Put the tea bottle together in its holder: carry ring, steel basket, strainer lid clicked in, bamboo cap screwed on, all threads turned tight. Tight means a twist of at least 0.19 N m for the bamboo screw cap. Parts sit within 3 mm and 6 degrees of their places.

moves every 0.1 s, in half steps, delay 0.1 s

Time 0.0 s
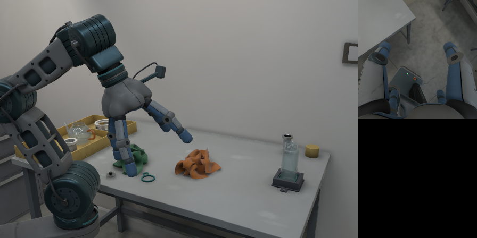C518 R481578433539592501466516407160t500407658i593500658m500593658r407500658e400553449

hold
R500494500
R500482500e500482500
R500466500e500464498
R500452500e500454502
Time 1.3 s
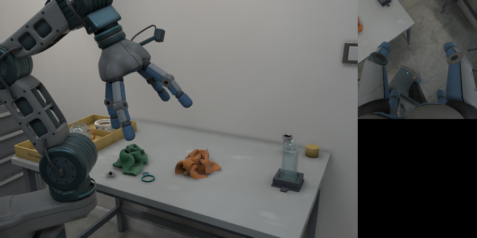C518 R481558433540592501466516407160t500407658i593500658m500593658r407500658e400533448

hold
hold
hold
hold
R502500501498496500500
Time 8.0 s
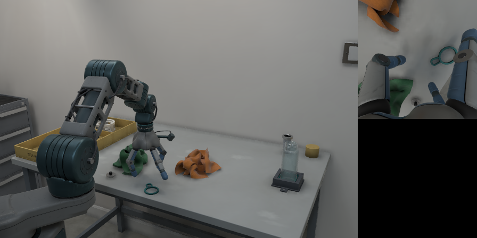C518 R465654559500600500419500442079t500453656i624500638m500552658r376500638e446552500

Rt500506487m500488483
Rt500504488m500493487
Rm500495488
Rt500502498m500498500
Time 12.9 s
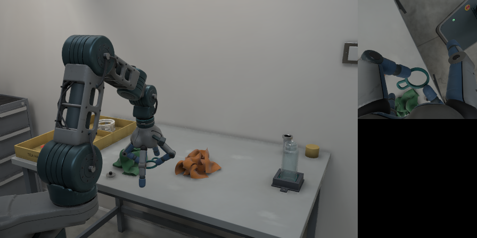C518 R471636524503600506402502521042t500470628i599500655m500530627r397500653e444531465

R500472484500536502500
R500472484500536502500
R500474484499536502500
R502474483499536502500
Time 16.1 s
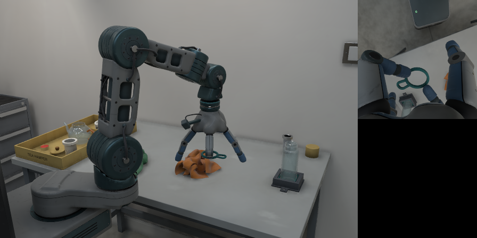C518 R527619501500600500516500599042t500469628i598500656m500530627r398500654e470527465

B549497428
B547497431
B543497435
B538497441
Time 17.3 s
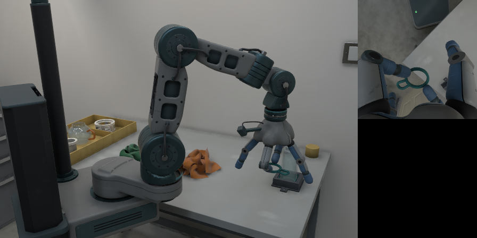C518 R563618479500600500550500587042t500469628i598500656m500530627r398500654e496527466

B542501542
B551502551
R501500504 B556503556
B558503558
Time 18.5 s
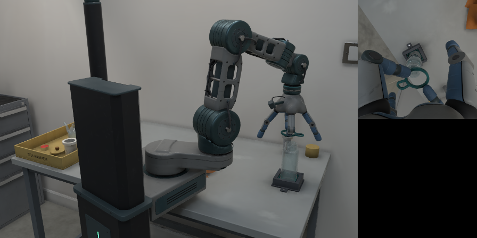C518 R594618546500600500521500598042t500469628i598500656m500530627r398500654e536527514

hold
hold
R505506497500498500500 B500500500
R512514497
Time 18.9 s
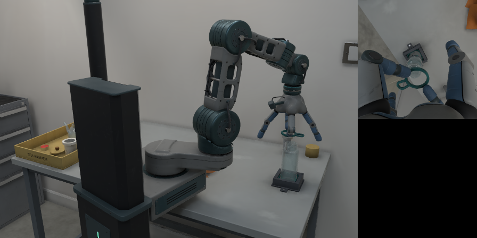C518 R595619546500600500521500598042t500469628i598500656m500530627r398500654e536527514

R513518495500498500500
R511518495
R507520496500498500500
R504522499
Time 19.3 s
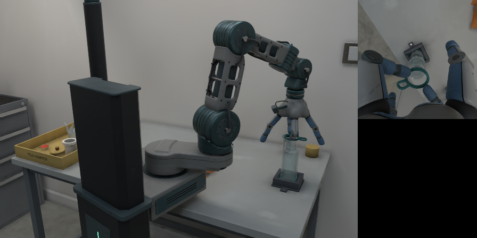C518 R597623545500600500520500598042t500469628i598500656m500530627r398500654e538528515

R500522500
R498522500
R498524500
R500528500
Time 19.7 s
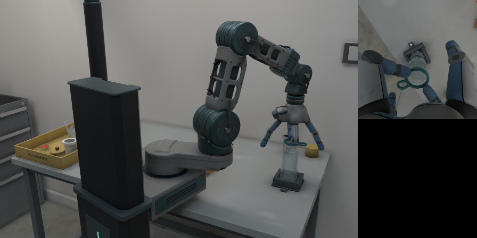C518 R597627545500600500519500598042t500469628i598500656m500530627r398500654e541528516

R500526500
R500522500
R500512500
hold
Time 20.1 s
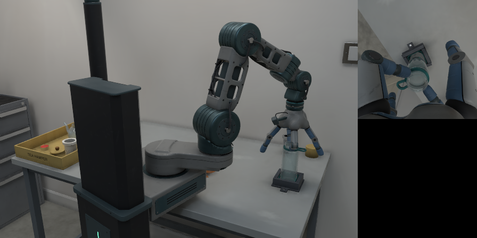C518 R597632545500600500519500598042t500469628i598500656m500530627r398500654e543529517

hold
Rt500503498m500495496
Rt500500501m500499500
Rt500498500m500502500
Rt500496503m500504502
hold
R500502500
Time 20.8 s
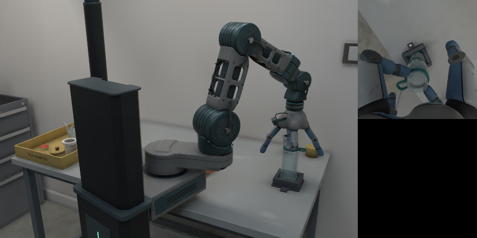C518 R597633545500600500519500598046t500467629i598500656m500532628r398500654e543529517

hold
Rt500499501
R500490500
R500470500
R500452502i508500496m500500501r494500496
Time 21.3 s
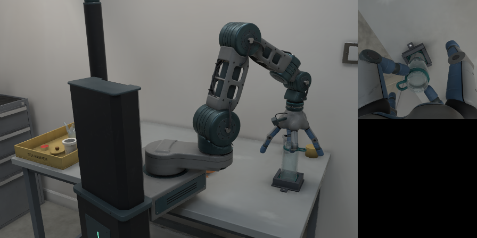C518 R597632545500600500519500598050t500465631i598500656m500534629r398500654e543529517

R500444500t500500499i515500491r488500492
R500456500i515500491r483500488
R500480500i514500491r486500490
Ri511500492r489500491
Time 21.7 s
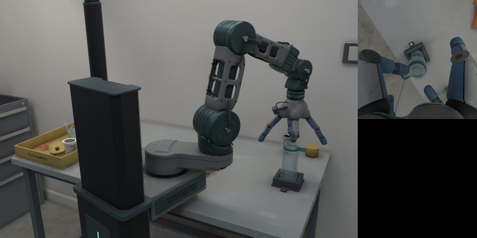C518 R597622545500600500519500598050t500465631i609500649m500534630r388500648e539528515

Ri509500493r493500494
Ri508500493
Rm500501500
Rt500494509i499500501m500507509r503500503
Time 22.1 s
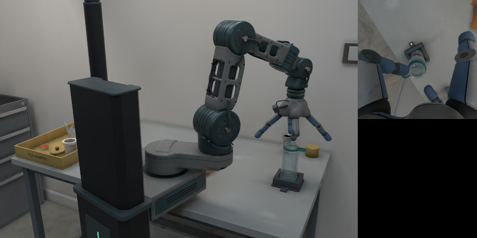C518 R597622545500600500519500598050t500465630i620500641m500534630r377500639e539528515

Rt500478523i488500510m500525524r513500510
Rt500459527i477500516m500546528r523500516
Rt500453518i474500516m500551519r526500516
Rt500463505
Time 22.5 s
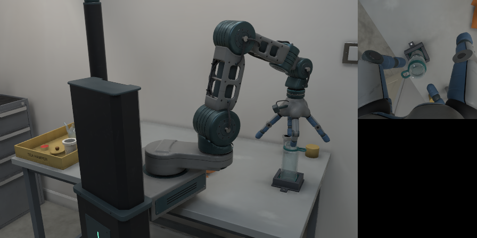C518 R597622545500600500519500598092t500444652i613500647m500555651r387500647e539528515

Rm500520499r511500505
hold
hold
R502474508503498495500t500506500i493500500m500495499r507500500
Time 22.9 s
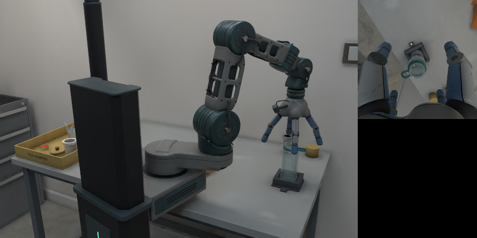C518 R597622545500600500519500598160t500407657i595500657m500593658r406500657e539528515

R504450517505496488500t500512500i487500500m500488500r512500500
R507448537510492481500t500512500r512500500
R513462559515488476500t500511500i489500500m500489500r511500500
R519480578518484473500t500512500i489500500m500489500r511500500
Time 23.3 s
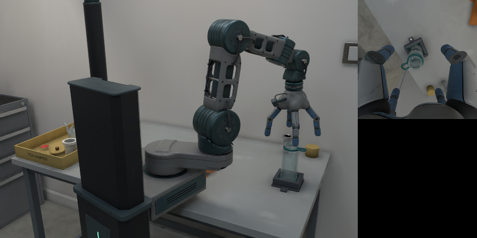C518 R599613551510599506515493599144t500419658i582500658m500582658r418500658e532526513

R522496587516482475500t500512500i489500500m500489500r511500500
R526510595514482480500t500511500i489500500m500489500r511500500
R530520602509480487500t500511500i489500500m500489500r511500500
R530528604504480493500t500512500i489500500m500489500r511500500
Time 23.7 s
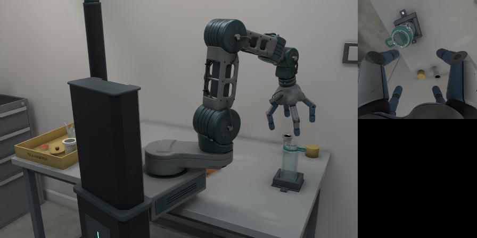C518 R604612567523596517502482598121t500431658i572500658m500572658r429500658e533527516

R530534602503480495500t500512500i489500500m500489500r511500500
R527538600500480498500t500512500i489500500m500489500r511500500
R527542598496480501500t500512500i489500500m500489500r511500500
R528546596488482509500t500512500i488500500m500488500r512500500
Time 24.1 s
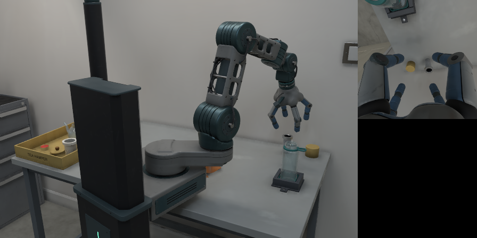C518 R610620591522595522485481597091t500447658i558500658m500557658r442500658e547532535

R529548592481482515500t500511500i488500500m500488500r512500500
R527546582476484518500t500506500i488500500m500488500r512500500
R521542569476488520500i497500499m500497499r503500499
R515536550480492517500t500507498i491500498m500491498r509500498
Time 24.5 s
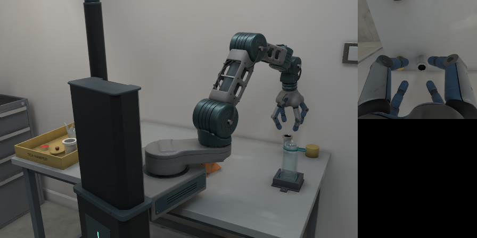C518 R616629609508599509475493596066t500459658i544500658m500544658r456500658e561546559

R510532532484494512500t500503499i496500499m500496499r504500499
R504518516491498506500t500506498i489500498m500489498r511500498
R501506506t500499500i499500500m500499500r501500500
Rt500497501i500500501m500501501r499500501
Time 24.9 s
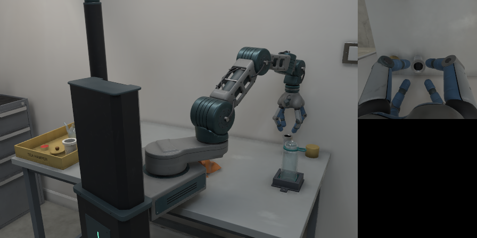C518 R617635615500600500472500596056t500463656i539500657m500539657r461500657e565554567

hold
Ri502500501m500502501r498500501
R498508500
R496524499
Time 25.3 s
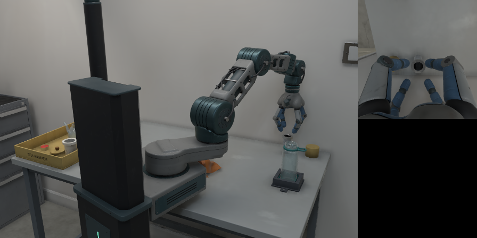C518 R617635615500600500472500596059t500461657i539500657m500539657r461500657e565554567

R496534499
R498536499
R498534500
R498530500
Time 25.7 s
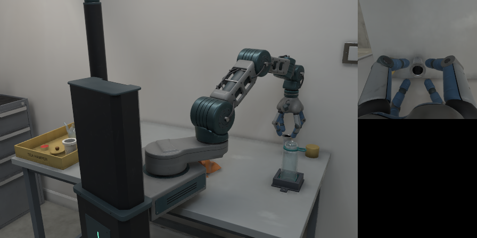C518 R617641615500600500472500596060t500461657i539500657m500539657r461500657e566556568

R500522500
hold
hold
hold
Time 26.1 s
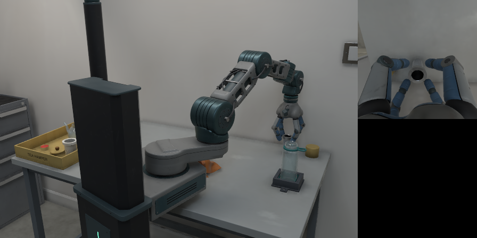C518 R616645615500600500472500596060t500461657i539500657m500539657r461500657e566557568

Rt500505500i495500500m500495500r505500500
hold
Rt500505500i495500500m500495500r505500500
Rt500505500i495500500m500495500r505500500
Rt500505500i495500500m500495500r505500500
